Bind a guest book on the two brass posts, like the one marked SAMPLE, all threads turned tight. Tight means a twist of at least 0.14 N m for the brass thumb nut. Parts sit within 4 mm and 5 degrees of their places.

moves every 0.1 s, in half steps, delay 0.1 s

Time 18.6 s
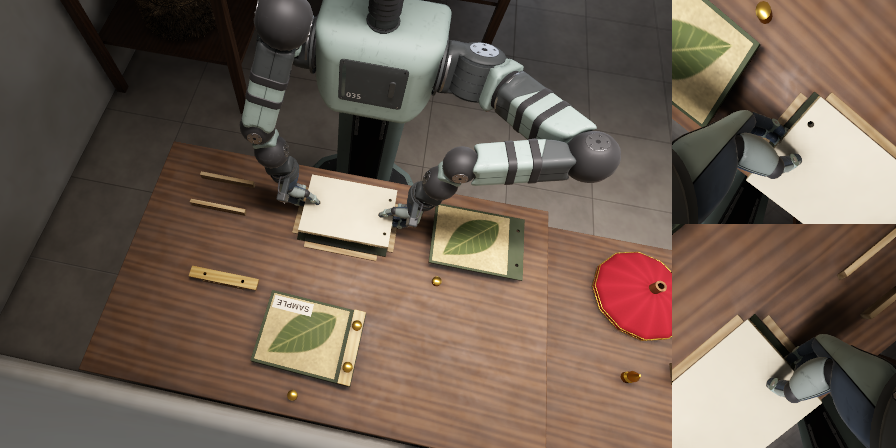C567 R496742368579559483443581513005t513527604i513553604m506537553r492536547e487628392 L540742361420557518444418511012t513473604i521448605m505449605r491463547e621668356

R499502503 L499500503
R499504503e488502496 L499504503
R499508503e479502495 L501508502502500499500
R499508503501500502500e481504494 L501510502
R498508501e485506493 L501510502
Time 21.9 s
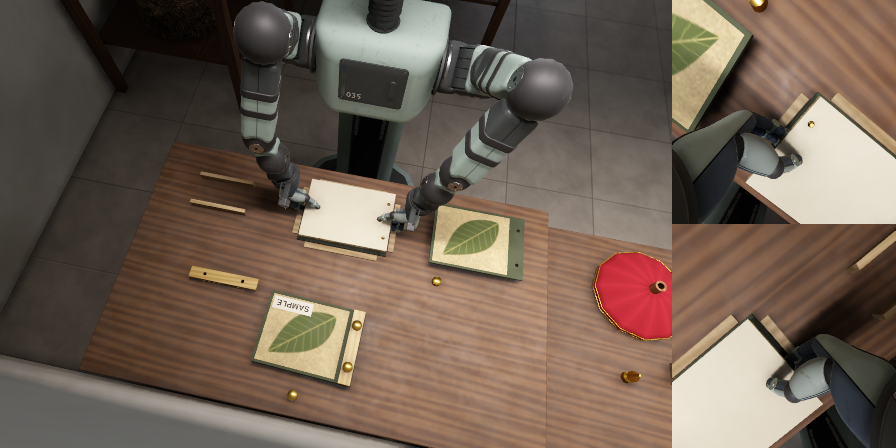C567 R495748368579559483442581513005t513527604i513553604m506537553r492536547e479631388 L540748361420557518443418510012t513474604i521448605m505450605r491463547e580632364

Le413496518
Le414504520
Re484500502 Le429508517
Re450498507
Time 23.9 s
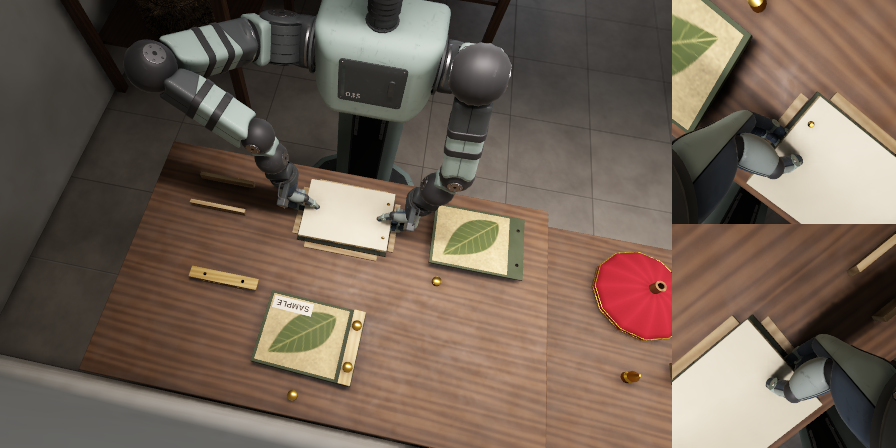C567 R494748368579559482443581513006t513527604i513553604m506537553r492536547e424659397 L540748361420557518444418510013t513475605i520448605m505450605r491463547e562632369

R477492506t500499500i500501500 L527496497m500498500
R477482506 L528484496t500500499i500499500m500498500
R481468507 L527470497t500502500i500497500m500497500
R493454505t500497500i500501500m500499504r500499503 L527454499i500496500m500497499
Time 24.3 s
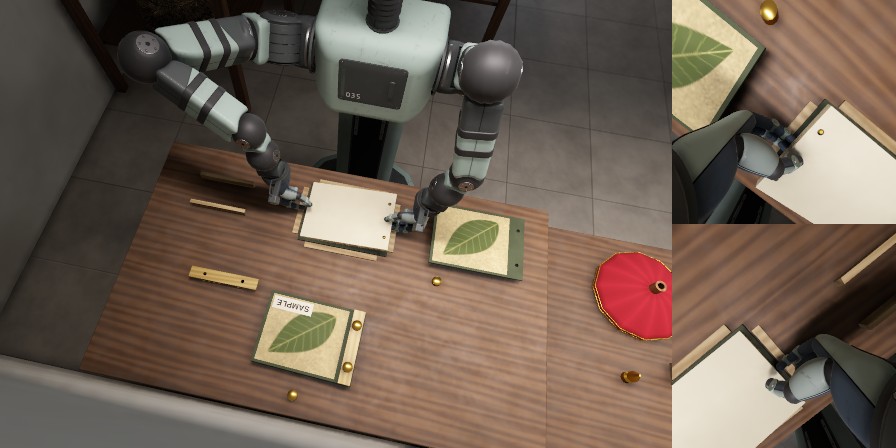C567 R489744369579559483442581513007t513526604i513555604m506537553r492535547e421657404 L545745359420557518444418510017t513476604i520446605m505447606r491463547e567628370

R511444500m500499506r500498505 L531444497m500496499r500501502
R543454495m500499507r500498505 L552454490m500497500r500502505e533470533
R574472487t500498501i500501501m500500503r500499505 L576472486r500502505
R594488479498500501500m500500502r500500504 L593488480r500502505
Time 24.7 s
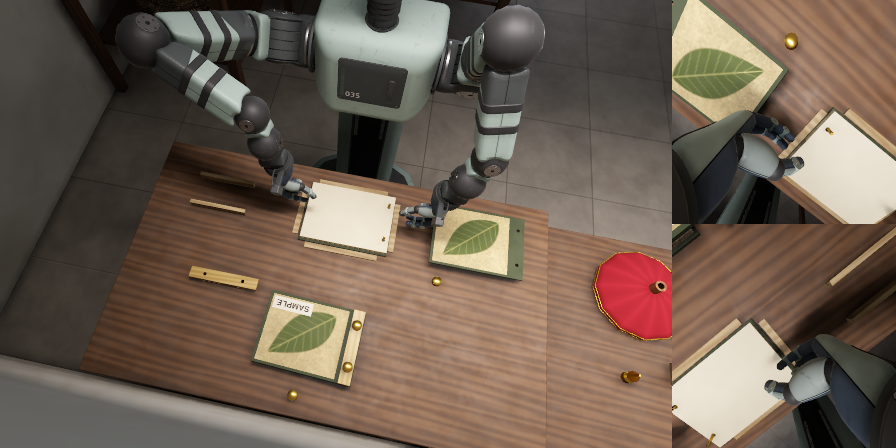C567 R497735368579559482442581513010t513523604i513556605m506536559r492533552e427650401 L556735358420557518444418510022t513478605i520443606m505443605r492465551e575622377

R603496478t500499500m500500502e581488424 L603498478498500501500r500501504
R606498481 L605502480
R605498484499500498500 L601500481499502498500r500500502
R602498483m500501501r500500501 L600498482499502498500
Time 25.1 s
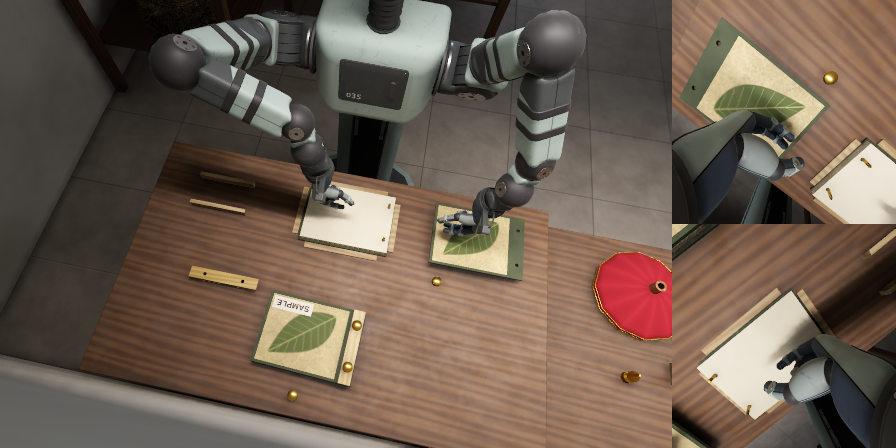C567 R520734362579559482442581512011t513522604i513556606m506536561r492533555e446647385 L578735352420557518444418511022t513478605i520443606m505443605r492466555e589623375

R600500482 L600498482
R600500482497500499500 L600500482497500499500
R601498481 L601498479
R600498482 L601498479
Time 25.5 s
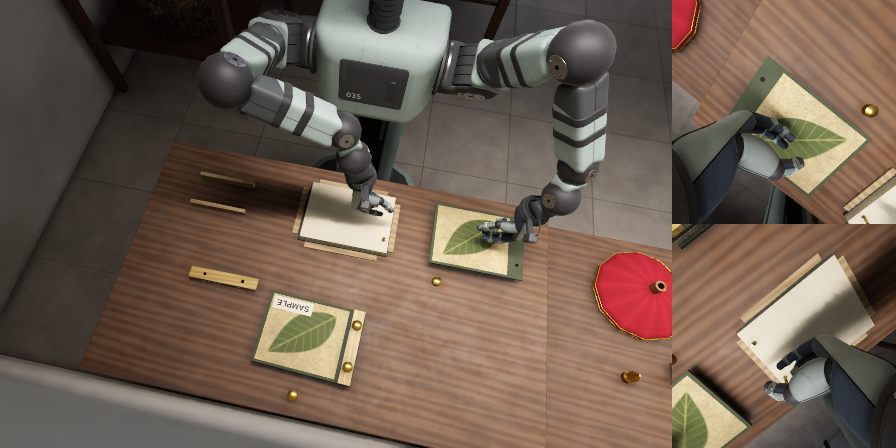C567 R543734358579558482443581511012t513522604i513556605m506537562r492533556e467647377 L600735347420557518444418512022t513478605i520443606m505443605r492466555e601626374

R594502484e584520481 L598498482499500498500
R584508485e574530482 L586506484
R570514488e565534485 L571512485497500499500
R550518493 L550516491
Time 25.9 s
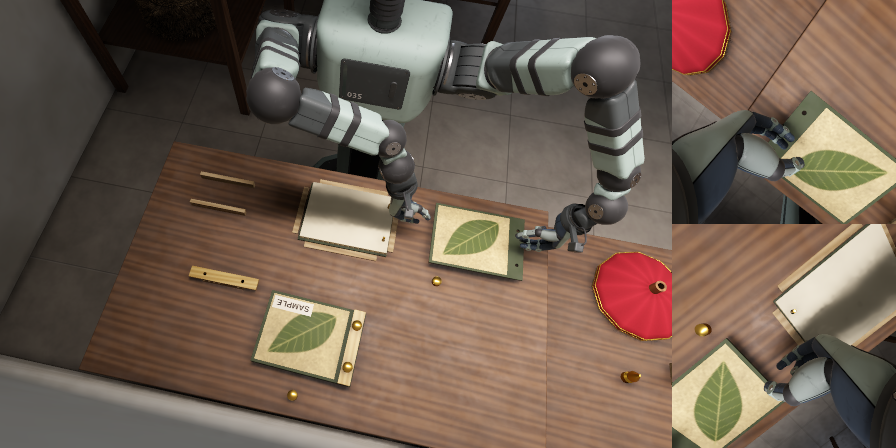C567 R562736354579558482443581512012t513522604i513556605m506537562r492533556e484653373 L620737343420558517444418513022t513478605i520443606m505443605r492466555e612632372

R528516496497502499500 L528514496499500498500
R510508499 L511506500
L501500502
R497498503
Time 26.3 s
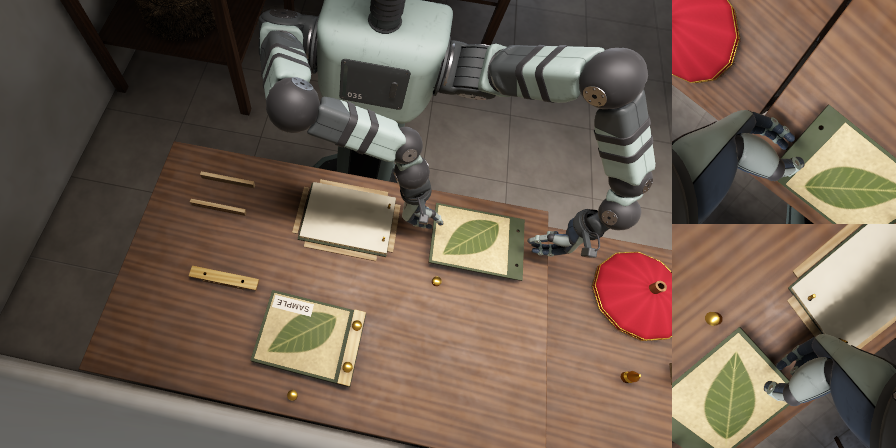C567 R566739353579558480443582511012t513522604i513556605m506537562r492533556e489655373 L624739343421558517443419513022t513478605i520443606m505443605r492466555e614635371

hold
hold
R499506503 L498506501
R498516501 L496514501
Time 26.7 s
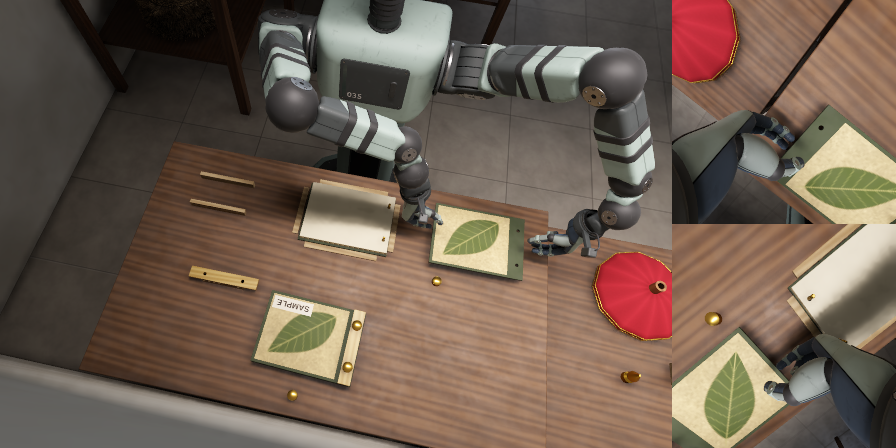C567 R566739353579558480443582511012t513522604i513556605m506537562r492533556e489655373 L624740342421558517443419513022t513478605i520443606m505443605r492466555e615635371

R500528500502500499500 L494526502501498502500i499501500
R502536499 L493534505
R506536500 L489532506
R513526500 L483522506
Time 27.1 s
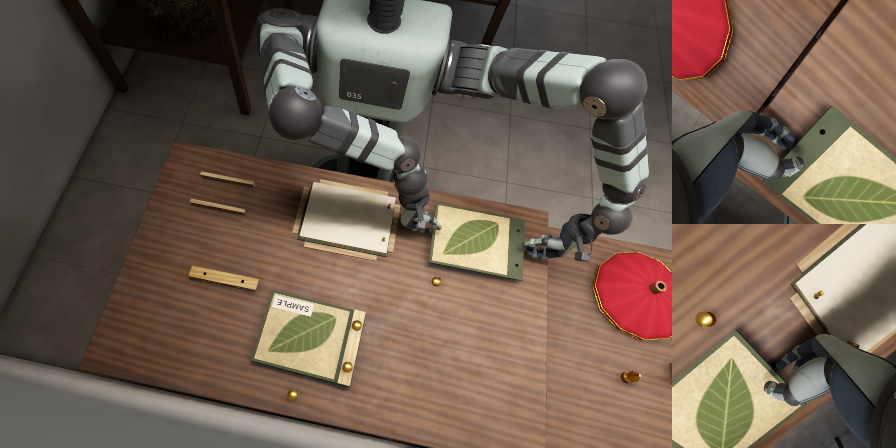C567 R567746352579558481443582512012t513522604i513556605m506537562r492533556e491660371 L623747343420557517444418512022t513478605i520444605m505443605r492466555e617639368

R517514500 L479510505
R519504500 L476502509
R516500498 L479500507
R511498500 L487498505
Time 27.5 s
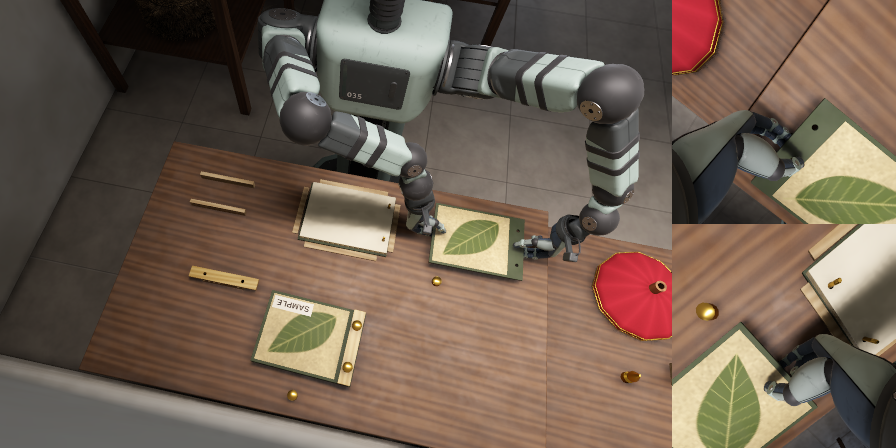C567 R571748352579558481443582512012t513522604i513556605m506537562r492533556e495662371 L618748344420558517444418512022t513478605i520444605m505443605r492466555e615639367

R504498501 L492498503
hold
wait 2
Rt500502500i500497500 Lt500497500i500504500m500503500
Rt500504500i500495500 Lt500495500i500506500m500505500
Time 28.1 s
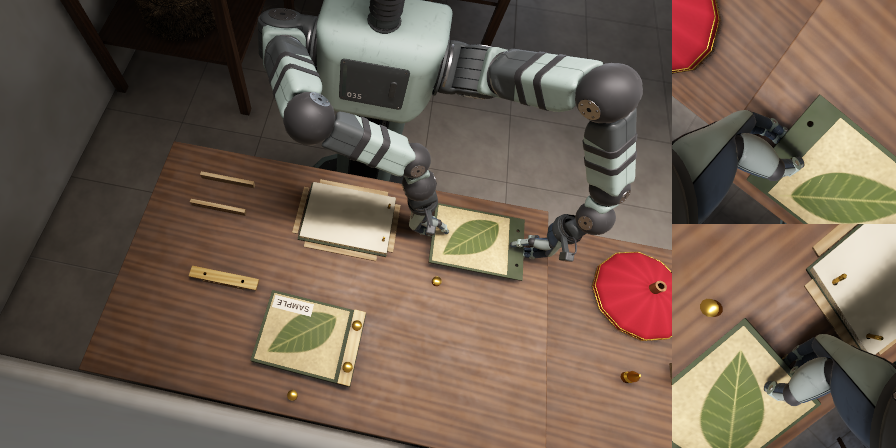C567 R572748351579558481443582512011t513522604i513556606m506537562r492533556e496662371 L617748344420558517444418512021t513477605i520444606m505443605r492466555e614639367

Ri500495500 Lm500505500
Rt500504500i500494500 Lt499495500i500499500m500505500
Rt500503500i500499499 Lt499495500m500505500
Rt500503500 L499498503t500495500m500505500
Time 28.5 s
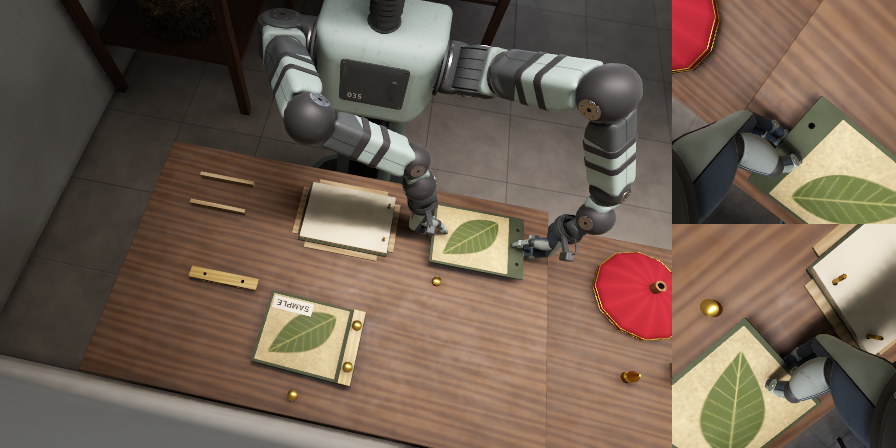C567 R572748351579558481443582512004t513527604i513551606m506537562r492533556e496662371 L617748344420558517444418512011t513472605i520447606m505449606r492466555e614639367

Rt500503501i500502500 Lt500495500m500501500
Rt500503500 Lt500495500
Rt499504500i499501500 Lt500498499i500502499m500503499
Rt500506500 Lt501495498i500505499m500507497r500500499
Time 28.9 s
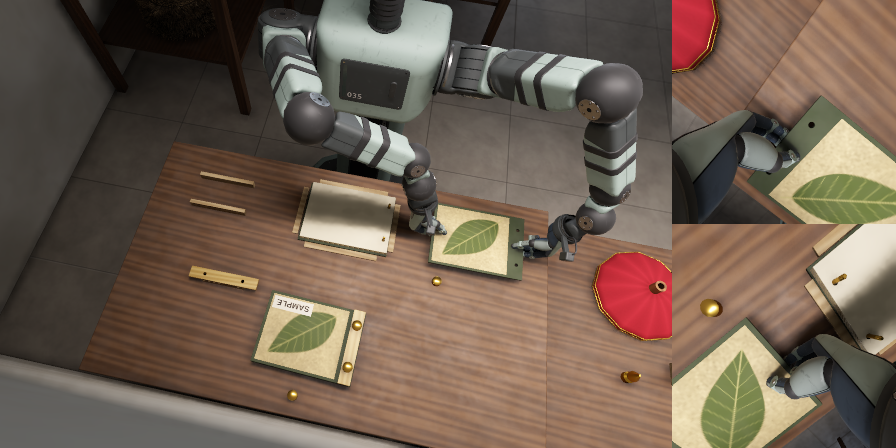C567 R572748351579558481444582512002t513530605i513553606m506537562r492533556e496662371 L617748344420558517444418512007t512467605i520446606m505449606r492466555e614639367

Lt501491496i499507498m499510496r500500497
Rt500502499i500497499 Lt501489495
R499500503501500502500t500506497i501491498m500500499r500501498 Lt501489496i499504499
Rt501510495i502487496m500500497r500500497 Lr500500498
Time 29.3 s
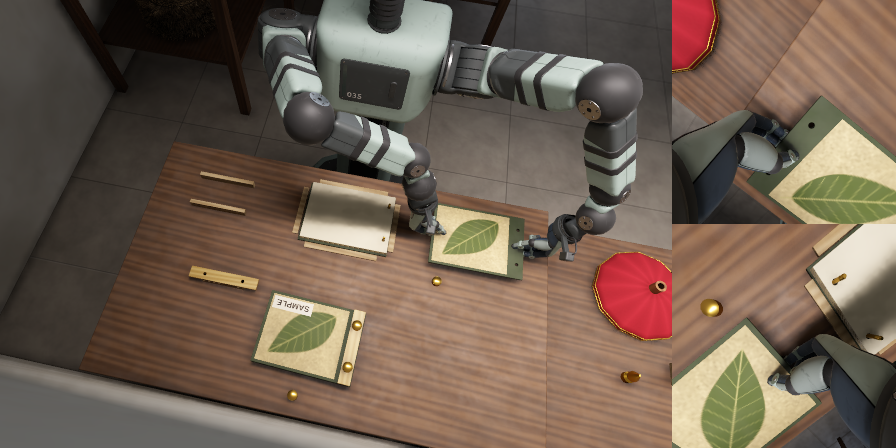C567 R572748351579558481443581512000t513532605i513552605m506537562r492534555e496662371 L617748344420557517444418512003t512467604i519450604m505452606r492466552e614639367

Rt501512495 Lr500500498
Rm500500497r500500498 Li500504499r500500498
Rm500500497r500500498
Rr500500498 Lm500508496r500500498
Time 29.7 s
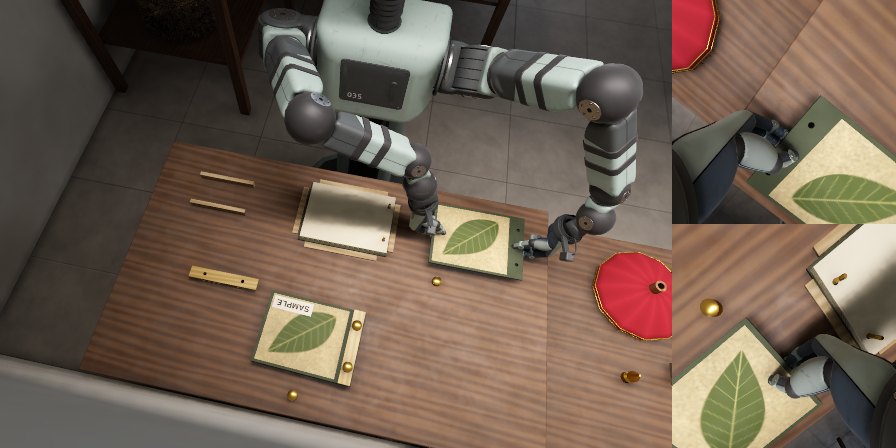C567 R572749351579558481443581512000t513532604i513549604m506537558r492534552e496662371 L617748344420557517444418512003t512467604i519450605m505452606r492466550e615639367

Rm500500497r500500498
hold
Rm500500498r500500498 Lr500499498
Rm500500498r500501498
R499496503 L499494503
R499492503 L499490503
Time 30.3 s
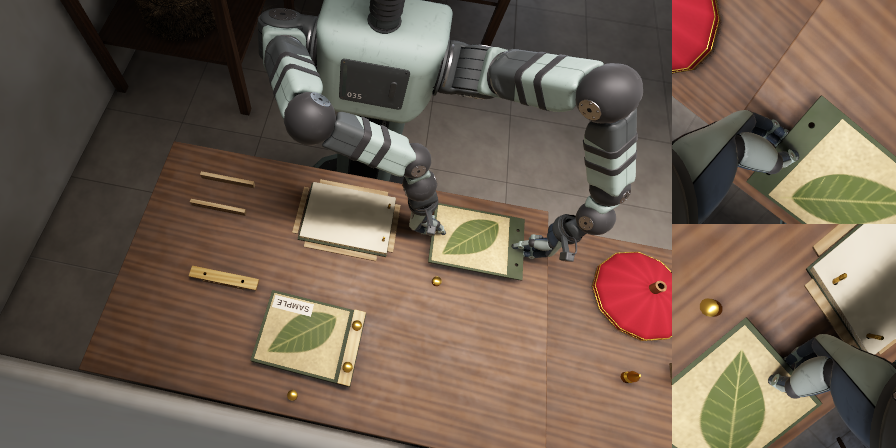C567 R572748351579558481443581512000t513532604i513549604m506537555r492534549e496662372 L617748344420557517444418512003t512467604i520450605m505452606r492465547e614639367

R497484503m500501498r500501498 L499482503r500499500
R497476503 L499474503
R496474501 L499474503
R499478503 L499478503
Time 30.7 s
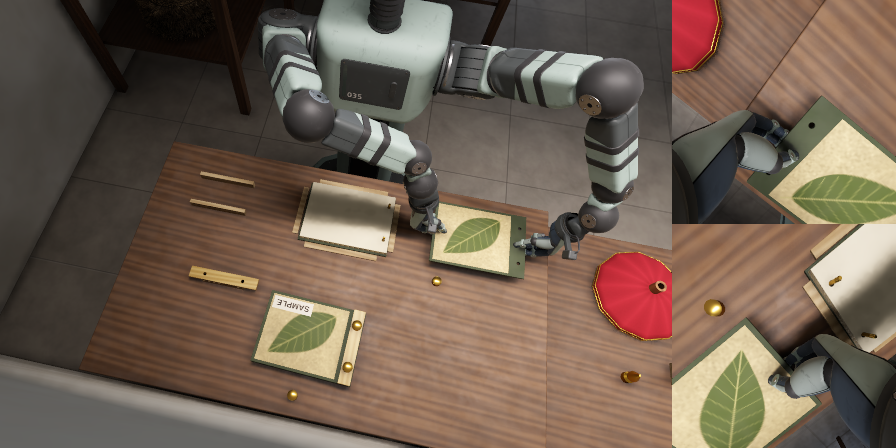C567 R572745351579558481443581512000t513532604i513549604m506538553r492535547e495660372 L617745344420557517444418512003t512467604i520450605m505452606r492465547e613636369

R499486503 L501484502
hold
Rt502512496i501492498r500501500
hold
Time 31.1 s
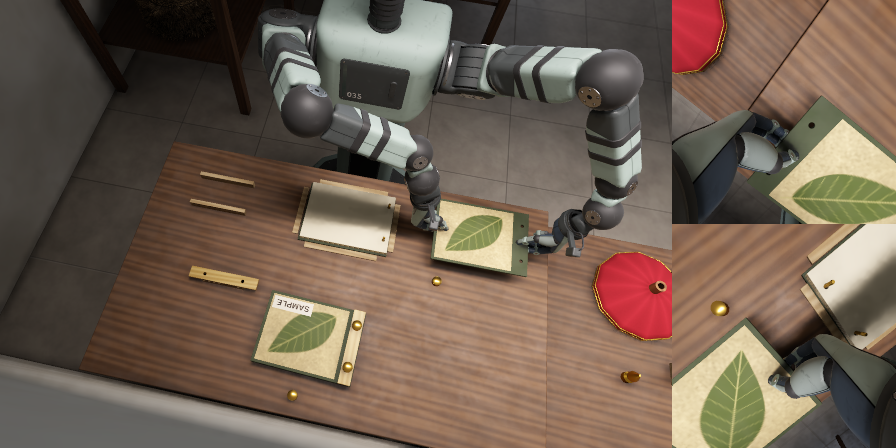C567 R572742351579558481443581512000t513532604i513549604m506538552r492535547e495659372 L618742344420557517444418512003t512467604i520450605m505452606r492464547e613635370

hold
R485494505 L487492505
R471486508 L471486508
R447482512 L447482512e465480502
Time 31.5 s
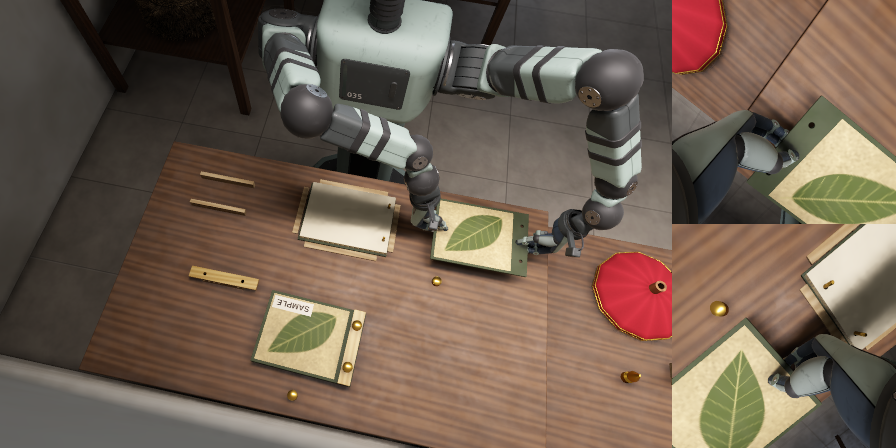C567 R571742352579558481443581512000t513532604i513550605m506538552r492536547e492657372 L616742344420557517444418512003t513467604i520450605m505452606r492464547e611633371

R426482518 L428482517e455476503
R407488520501500502500 L409486520e451476505
R397494522 L399492521e448478504
R395498522 L395498522e448482502
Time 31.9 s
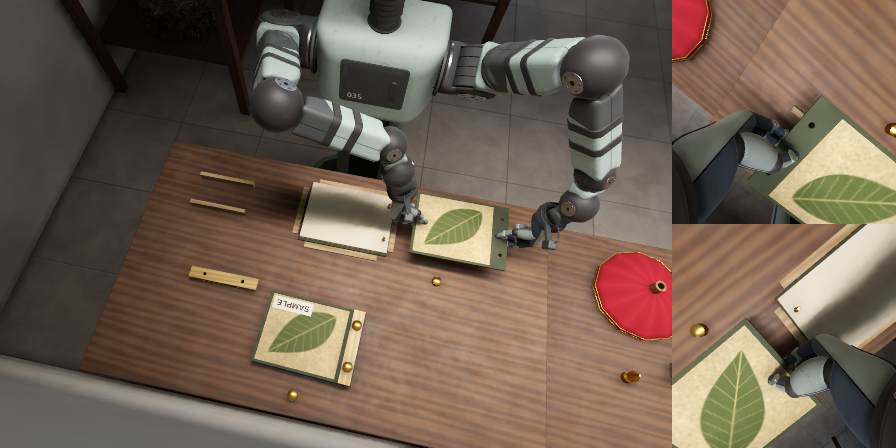C567 R551739356579558481443581512000t513532604i513550605m506538552r492536547e474653373 L596739348420558517444418512003t513467604i520450605m505452606r492464547e600627372

R394498525 L396500524500498500500e448486502
R394498525 L396498524e444488503
R394498525 L395496522e440490504
R394500523 L394498523e438494505
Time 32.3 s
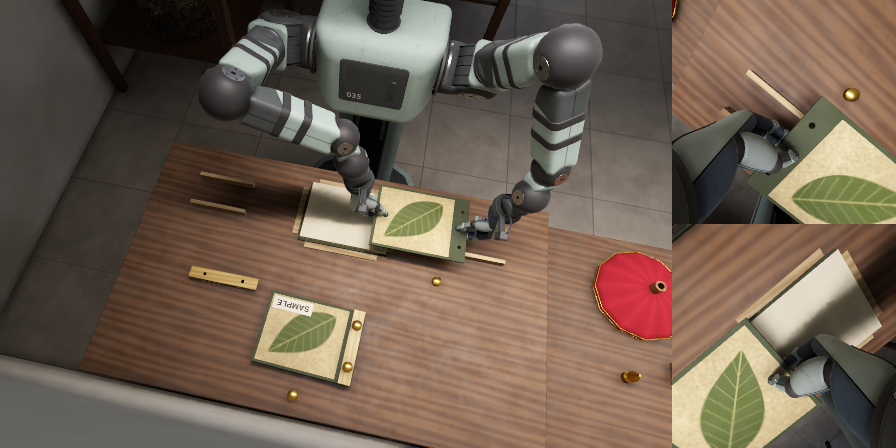C567 R531739360579558481443581513000t513532604i513550605m506538552r492536547e453651379 L576739352420558516444418511003t512467604i520450605m505452606r492464547e587624373

R394500523499500504500 L394498523e436496506
R398500524 L397500522e432500505
R402502522 L404504522499500503500e432506505
R416508519 L418508519
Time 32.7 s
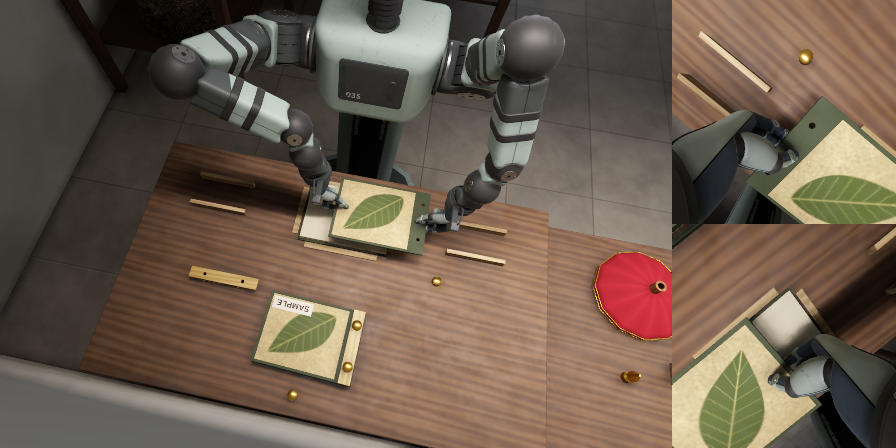C567 R507739365578559481442580512000t513532604i513550605m506538552r492536547e433652392 L554739357420558516443418511003t512467604i520450605m505452606r492464547e573624375

R434512517 L434512517
R457514511 L457512511
R477512506 L477510506
R492506503 L492506503
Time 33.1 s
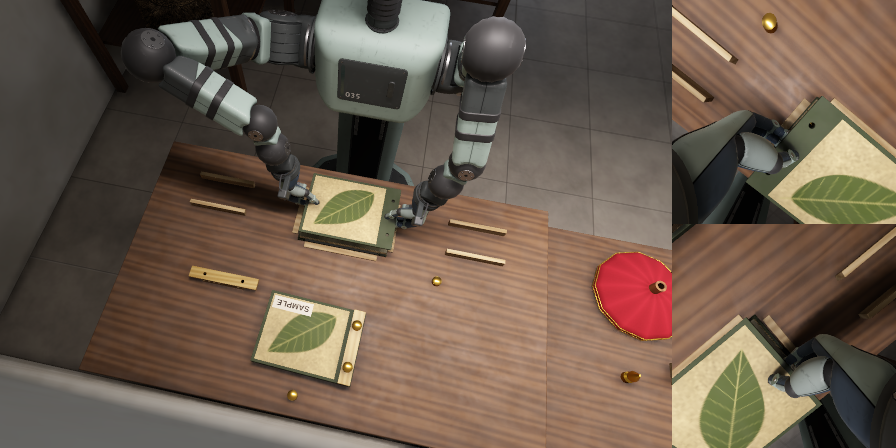C567 R494742368578559481442580512000t513532604i513550605m506538552r492536547e424655400 L541742360420558516444418512003t512467604i520450605m505452606r492464547e565626375

hold
hold
hold
R501498502
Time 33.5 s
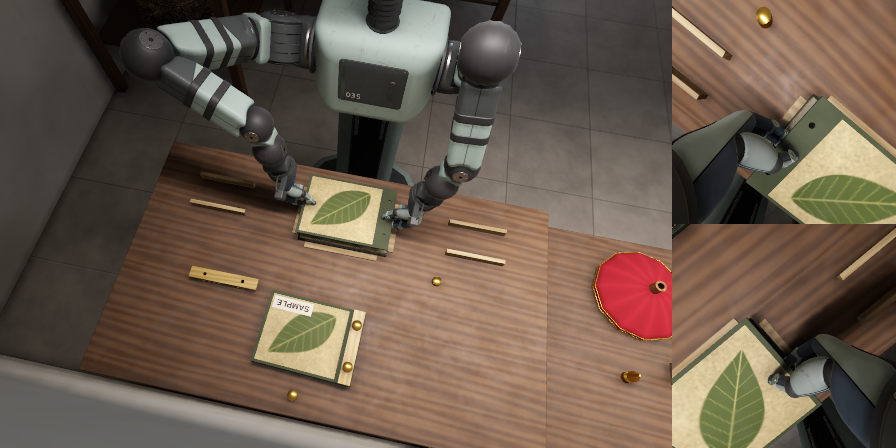C567 R494742368578560481442580512000t513532604i513550605m506538552r492536547e424656400 L540742360420557516444418512003t512467604i520450605m505452606r492464547e564626374

hold
L504498501
hold
L504500501
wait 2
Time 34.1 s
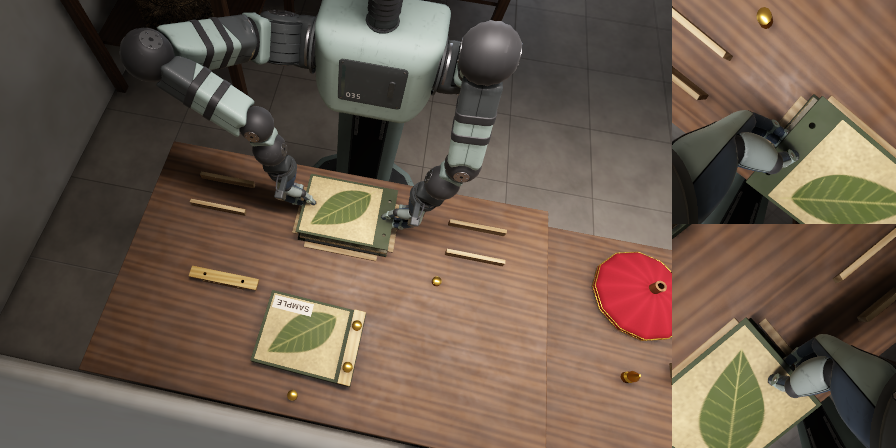C567 R494742368578560481442580512000t513532604i513550605m506538552r492536547e424655400 L540742360420557516444418512003t512467604i520450605m505452606r492464547e565626374

hold
R501500502
R501504502 L503502503
R501506502 L505506502
R501508502498498501500 L505508502
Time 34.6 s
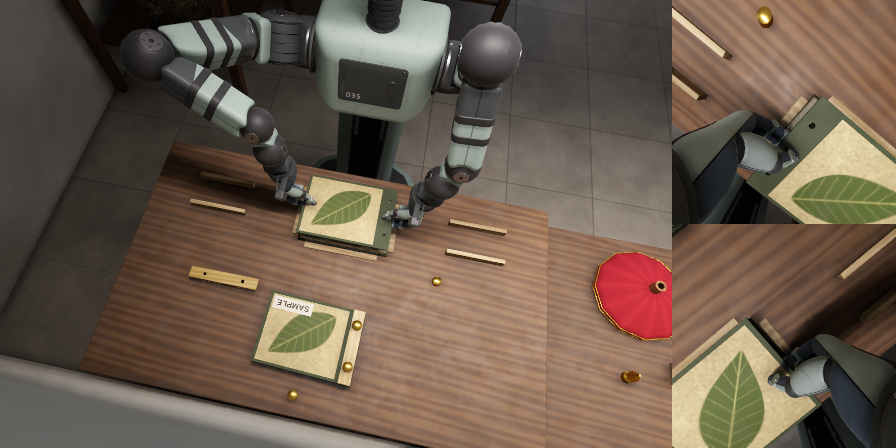C567 R494743368578560481442580512000t513532604i513550605m506538552r492536547e424656400 L541743360420557516444418512003t512467604i520450605m505452605r492464547e564627373

R500510500 L503508501497500499500
R501508502 L503508501
R501508502 L503508503
R501508502 L503508501
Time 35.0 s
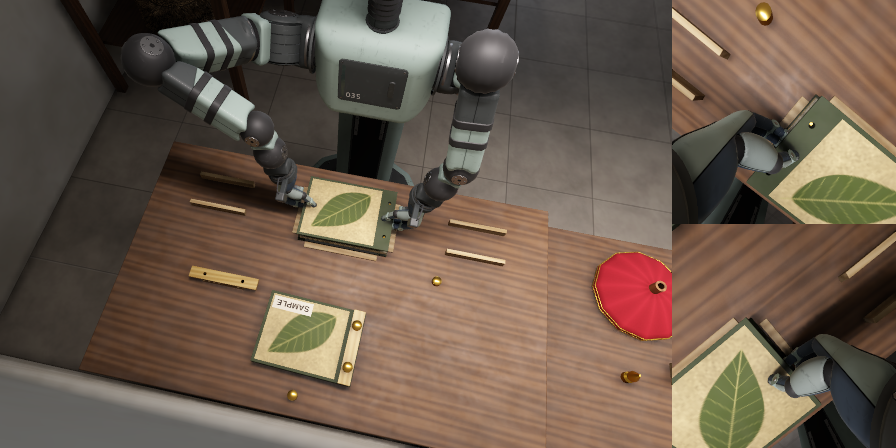C567 R494746368578559481442580511000t513532604i513550605m506538552r492536547e424657399 L541745360420558516443418512003t512467604i520450605m505452605r492464547e564629372

R501504502
L503502501
hold
hold
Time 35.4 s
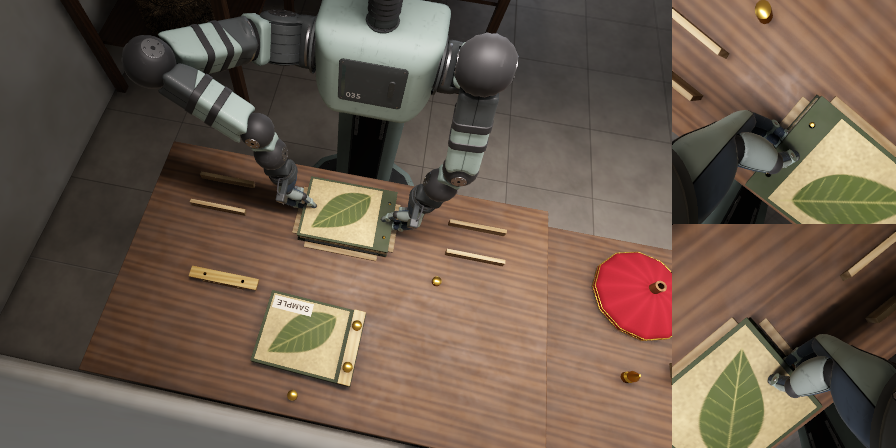C567 R494746368578559481442580511000t514532604i513550605m506538552r492536547e424658398 L541746360420558515443418512003t513468604i519450605m505454605r492464547e564629371

R496498501t501510496i501493498 L506500500t501492498m500504498
R491496503t500503499i500498499 L511498500t500497499i500501499m500501499
R481494507t500499500i500501500 L521496499t500500499i500499500m500499500
R475492507 L529492498t500500499
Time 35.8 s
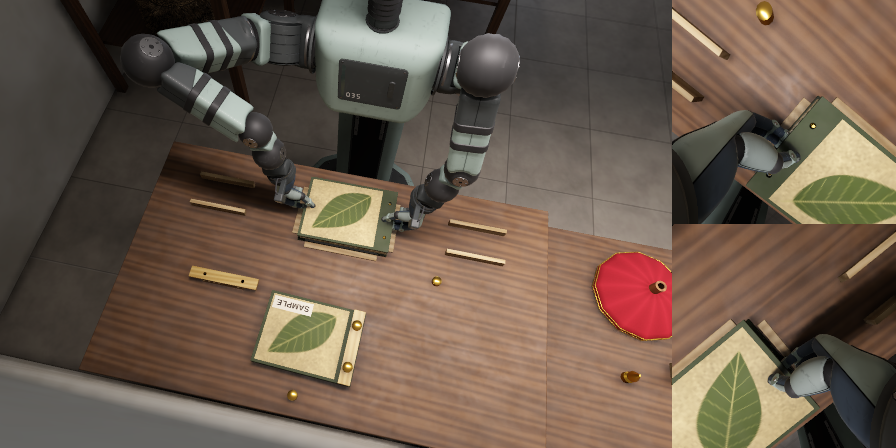C567 R492746369578559481442580511000t514532604i513550605m506538552r492536547e422658401 L543746360420558516443418512005t513469605i520450604m505452606r492464547e565629371

R475478507t500498500i500501500 L531478497i500499500m500500499
R479464505i500501500 L527464497t500501500i500499500m500499499
R481454500499494504500t500493500i500505500m500499504r500499503 L520456495497506499500t500503500i500496500m500497499
R482448491499488509500t499490500i499509500m500500504r500499504 L514452493493512498500t500508501i500492501m500492501r500501504
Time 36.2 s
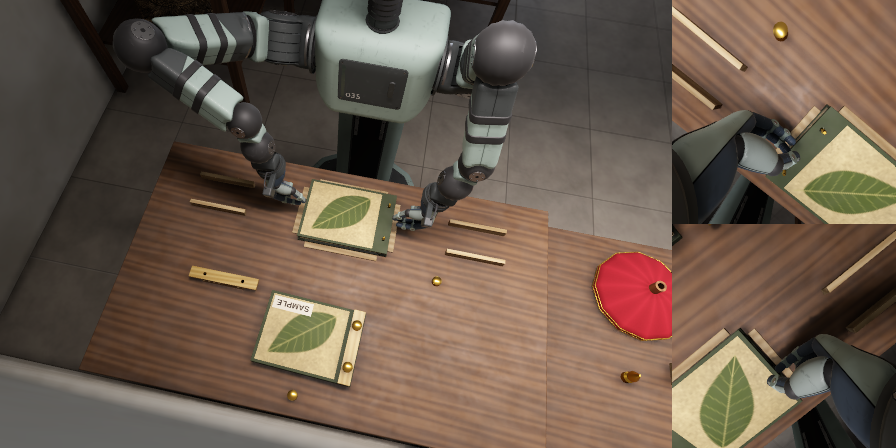C567 R486739369578561482440580510003t513529604i513552605m506538553r492536547e419654408 L548739359420558516443419514008t513470604i520448605m505451605r492464547e570624376

R483454481499480515500t499487500i499511500m499499506r500499504 L512460485488520496500t500511501i500489501m500489501
R480466473500474519500t499487500i499512500m499500505r500499505e526470484 L514472480485528493500t500513500i500488500m500488500r500501505
R479478469501472521500t500488500i500511500m500500505r500499504 L513478478484530491500t500513500i500488500m500488500r500501505
R479488469499472522500i500507500m500499504r500499504 L512482479482530491500t500509500i500493500m500492500
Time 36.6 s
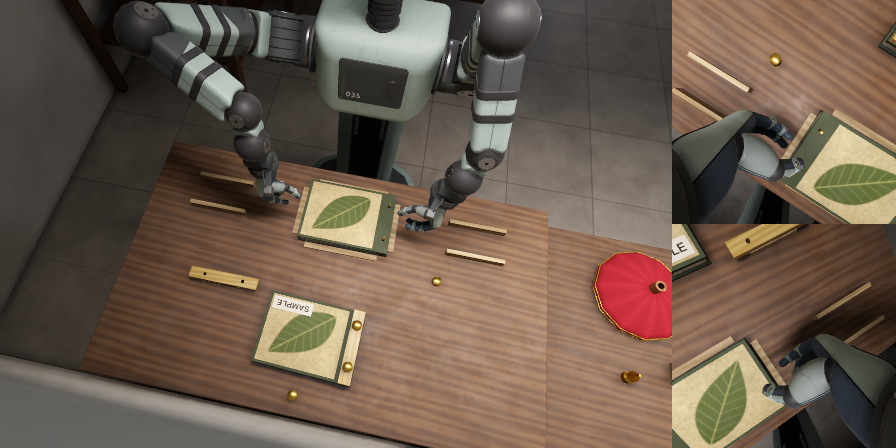C567 R481732365571570496430571499024t512515604i512566605m505537560r492535553e424647407 L551732355427564524444424533034t513483604i520435605m505438605r492466553e569619383

R479494469499470522500i500502500 L512488479483532493500i500497500
R479496471499470522500 L514494480483532493500i500501500r500500501
R479498471499470522500 L514498480482530491500i500502500
R479498471499470522500 L512498481482530491500
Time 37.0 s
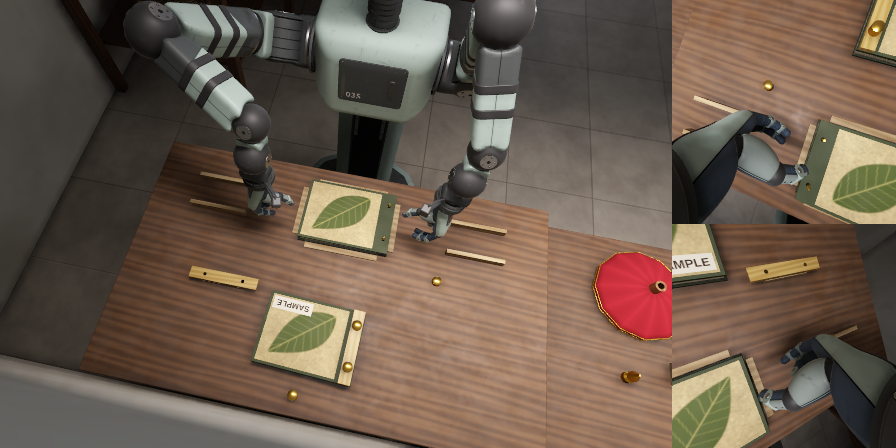C567 R476731358558581511421559481029t513511604i512568605m505536562r492534555e432642401 L554731350438572531451433555042t513488605i520433605m505434605r492466555e568619385

R479498471499472522500 L512498481482530491500
R479496471497472522500 L512498481482532491500
R480496473497470522500 L512498481481532494500
R480498473499470522500 L512498481481530494500
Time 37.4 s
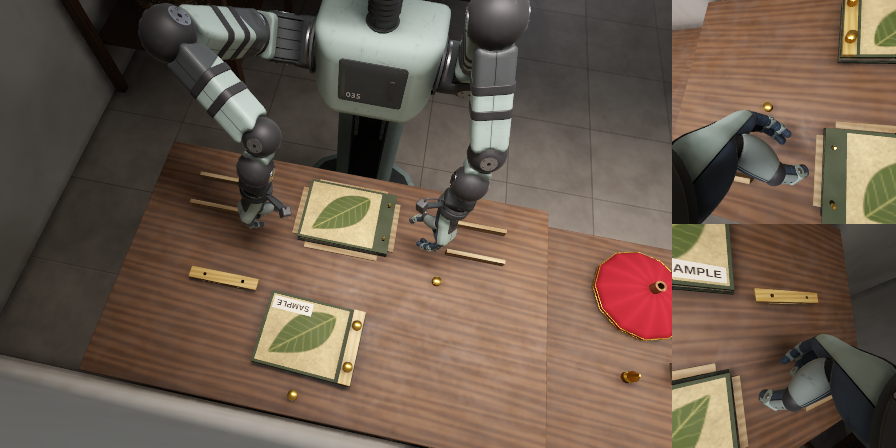C567 R470731352540589521419545463029t513511604i512568605m505536562r492534555e440639396 L556731346450579534463444574042t513488605i520434605m505434605r492466555e567619384

R479498471499470522500 L512498481482530491500
R479498471499472522500 L512498481482530491500
R478498474497472522500 L511498483482530491500e494506494
R479498476499470522500 L511498483482532491500e494506494
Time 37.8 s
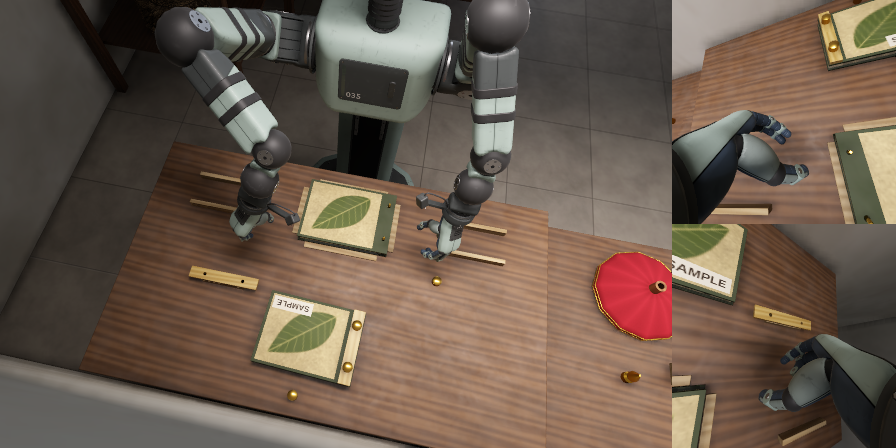C567 R465731346519594527423532445029t513511604i512568605m505536562r492534555e448637392 L559731341463587533479458588042t513488605i520434605m505434605r492466555e566620384

R480498473499470522500 L513498483482532491500
R480500473499472522500 L512498481482530491500
R480500473499470522500 L512500481482530491500
R480500473497470522500 L511504483483530493500
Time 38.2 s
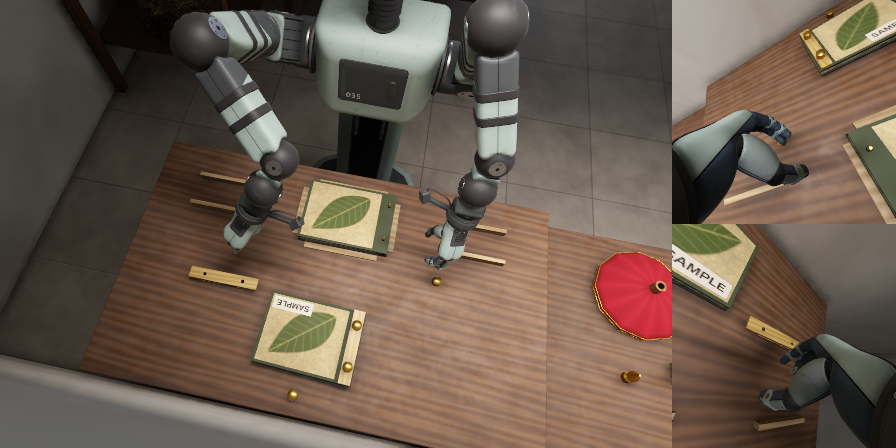C567 R459731339497596529433520429029t513511604i512568605m505536562r492534555e454637388 L562731336476593528499471596042t513488605i520434605m505434605r492466555e567621382

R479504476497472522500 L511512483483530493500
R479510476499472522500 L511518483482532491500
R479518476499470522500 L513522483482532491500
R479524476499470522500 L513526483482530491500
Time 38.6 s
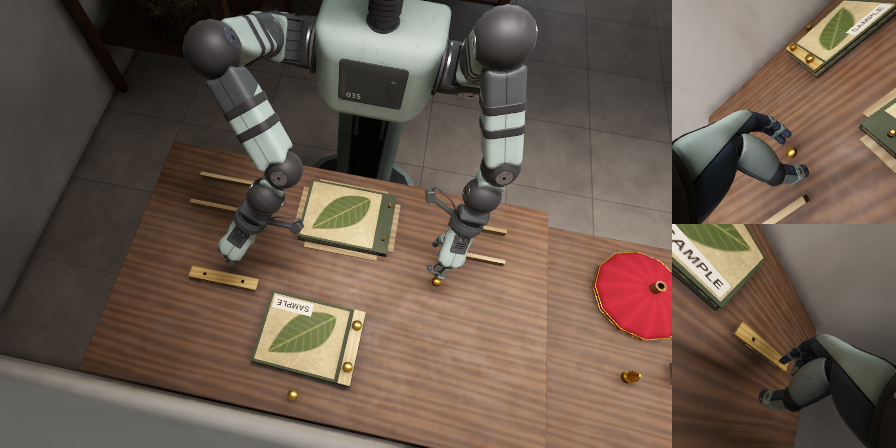C567 R454733333474593525448509415029t513511604i512568605m505536562r492534555e459639385 L565735332487597519520483596042t513488605i520434605m505434605r492466555e570623376

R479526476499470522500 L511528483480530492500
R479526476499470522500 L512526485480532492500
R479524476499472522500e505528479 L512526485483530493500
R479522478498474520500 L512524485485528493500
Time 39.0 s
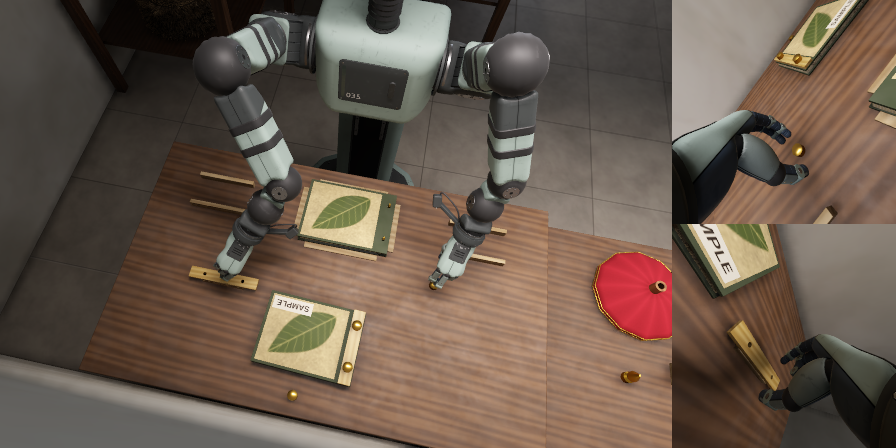C567 R448739327454587518467502406029t513511604i512568605m505536562r492534555e462644381 L568742327496600508542495591042t513488605i520434605m505434605r492466555e576629368

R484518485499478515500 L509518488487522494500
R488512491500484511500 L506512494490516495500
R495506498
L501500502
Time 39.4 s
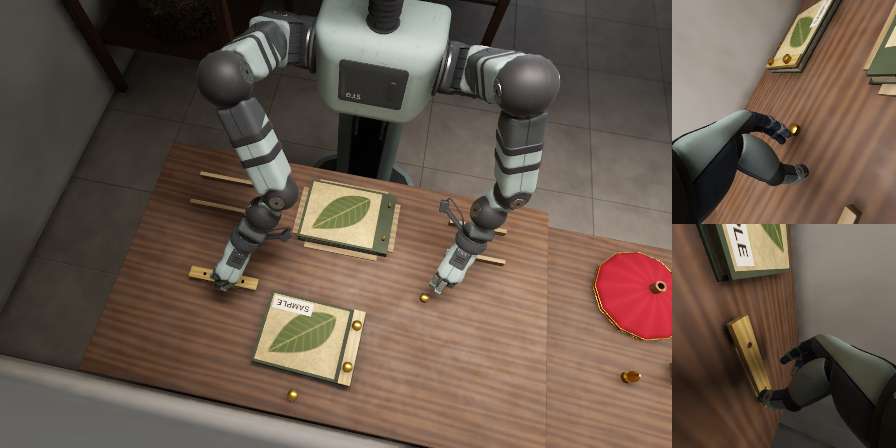C567 R445742324445583512478500402029t513511604i512568605m505536562r492534555e462646379 L570745325500600501552500585042t513488605i520434605m505434605r492466555e579632364

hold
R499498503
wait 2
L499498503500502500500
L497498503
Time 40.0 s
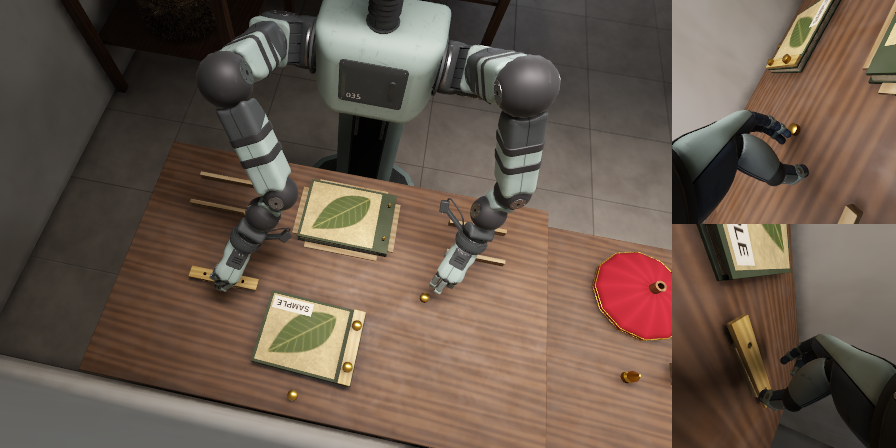C567 R445742324445583512478499402029t513511604i512568605m505536562r492534555e462646379 L570745325500600501553500585042t513488605i520434605m505434605r492466555e579632364

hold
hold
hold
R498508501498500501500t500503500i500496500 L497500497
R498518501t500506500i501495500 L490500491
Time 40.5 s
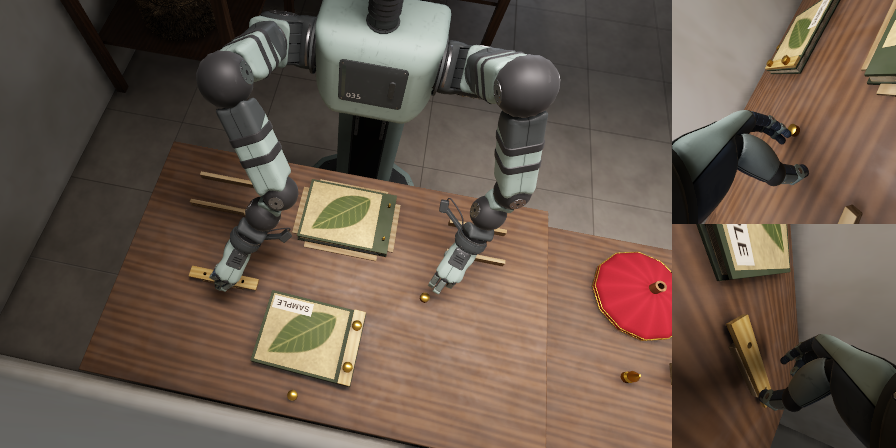C567 R445742324445583512478499402029t513511604i512568605m505536562r492534555e462647378 L569745325500600501553500585042t513488605i520434605m505434605r492466555e579632364

R497528499499500498500t500502500i501499500 L483500483
R497532499t500502500i500499500 L476500475
R497528503 L473498467498498501500
R499516503 L473496467
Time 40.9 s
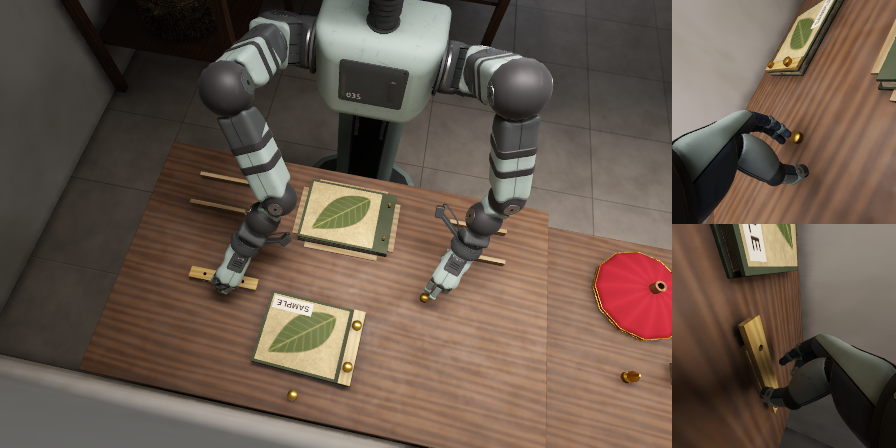C567 R444749324446583511478499402024t513514604i513565605m505536562r492534555e462651376 L564745319500600501552500585042t513488605i520434605m505434605r492466555e575634363

L479496478
L487496488
L494498496
hold
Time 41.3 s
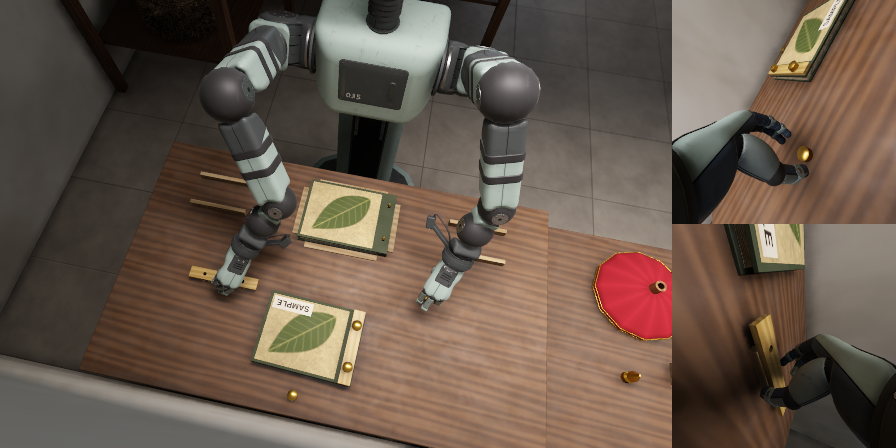C567 R444750324446583511478499402023t513514604i512564605m505536562r492534555e462652376 L561745315500600500552500585042t513488605i520434605m505434605r492466555e572634363

L500498500
hold
hold
hold
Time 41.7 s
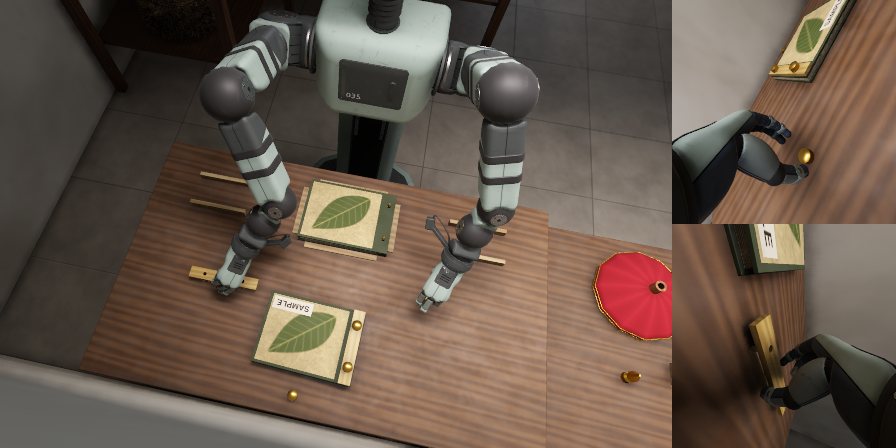C567 R444750324446583511478499402023t513514604i512564605m505536562r492534555e462652376 L561745315500600500552500585042t513488605i520434605m505434605r492466555e572634363

hold
R503498501
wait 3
Rt500503500i500497500 L501508502t500496500i500503500m500504500
Rt500504500i500496500 L501516502t500498500i500501500m500501500
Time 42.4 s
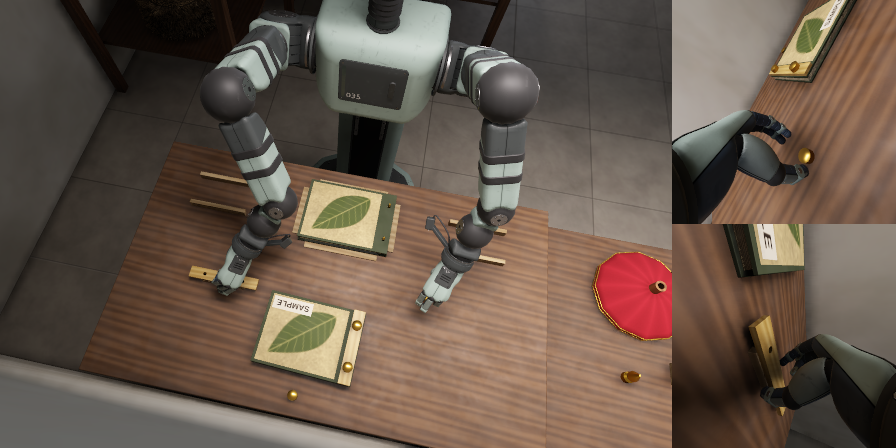C567 R445749324446583511478499402023t513514604i512564605m505536562r492534555e462652376 L561745315500600500552500585042t513488605i520434605m505434605r492466555e572635363

Rt500504500 L501526502t500493499i500503500m500503499r500500499
Rt500504500i500496500 L501530504t500498500m500502500r500500501
Rt500504500i500496500 L501524502t500497500m500502500r500500501
Rt500504500 L499516503t500493499i500504499m500504499r500500499
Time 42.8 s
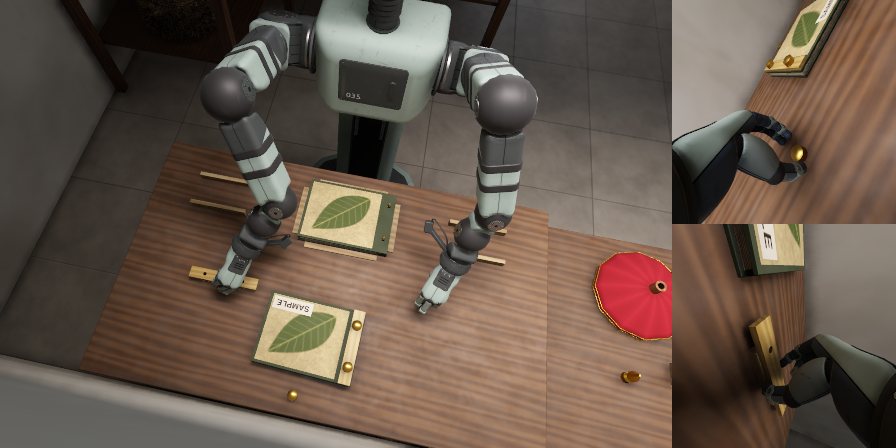C567 R445750324446583511478499402017t513519604i513560605m505536562r492534555e462652376 L562751315500600500552500585034t513483604i520436605m505437605r492466555e572639359

Rt500504500i500496500 L499508503t500499500i500501500m500501500r500500499
Rt500499500i500496500 L501504502t500501500i500501500r500500499
R499494503i500498500 Lr500500501
R501490502t500505499i501496499
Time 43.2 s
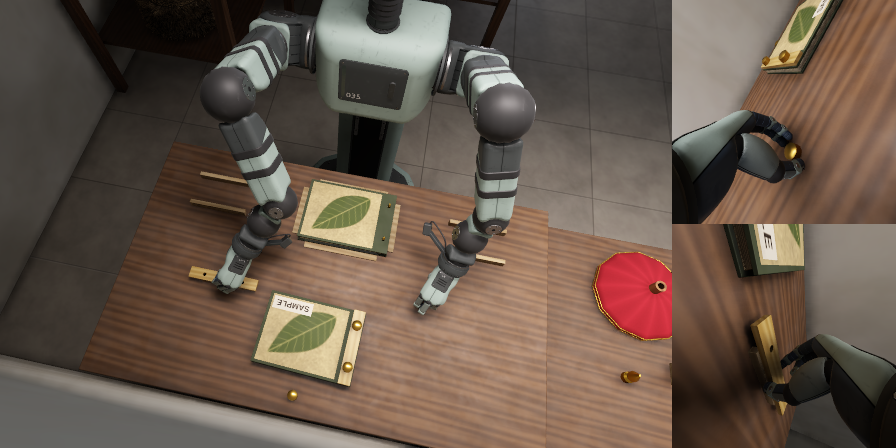C567 R445749324446583511478499402014t513520605i513557605m505536562r492534555e462652376 L562752315500600500552500585030t513481604i520438605m505438605r492466555e572640358

R501484502t501513497i501493498m500500498r500500498 Lt500502500
R501478502t501516496i502488496m500500497 Lt500503500
R501474504t501513496r500500497
R501474504i502486496m500500497
